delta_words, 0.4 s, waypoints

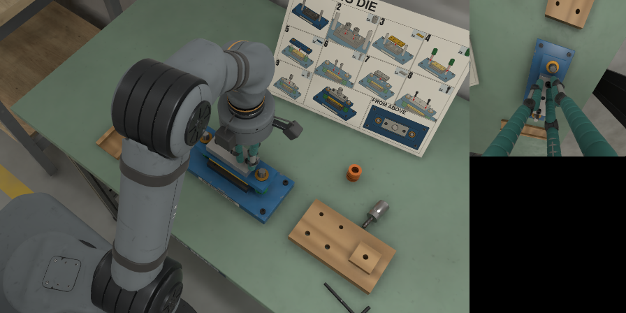R -6 844 458, 0 100 0, 37 0 -93, 20. Camera 970, -4 88 48, 100 4 0

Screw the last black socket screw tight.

R near 1 ccw 11
